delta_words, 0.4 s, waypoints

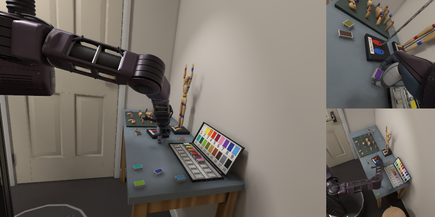R 26 330 720, 0 100 0, 23 0 97, 17, tips 13 17 105, 13 57 106, 6 36 62, -8 34 55, -18 33 50. Base. Camera 345, 3 22 97, 99 -12 0

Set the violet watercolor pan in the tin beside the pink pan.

R right 17 up 25 near 18 cw 9 close 17t501513497i502488497m500500495r500500497l500500498
